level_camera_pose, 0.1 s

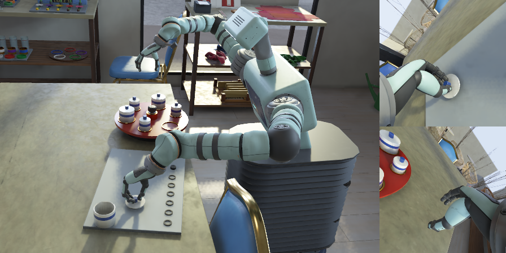R -140 614 1633, 0 100 0, -97 0 -24, 57, tips 13 4 105, 17 74 105, 3 74 105. L -106 731 901, 1 100 0, 98 -1 20, 8, tips 13 -28 104, 17 -50 105, 3 -46 105. Base. Camera 765, 3 48 88, 100 -7 0
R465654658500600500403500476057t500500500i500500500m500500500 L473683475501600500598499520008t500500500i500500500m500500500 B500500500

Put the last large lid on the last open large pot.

Rt500499500 L473682475501600500598499520000t499494499i500503500m500504498
